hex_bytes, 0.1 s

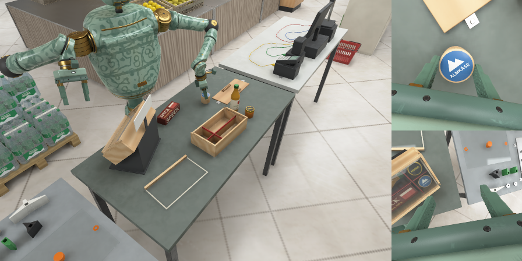R -487 605 846, 12 86 -49, -59 -34 -74, 80. L 44 955 1378, 20 98 3, 12 0 -99, 59. Base. Camera 1020, -1 68 74, 100 2 0

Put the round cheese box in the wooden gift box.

80080080080080080046780C85F7647F37F18847E4800800800
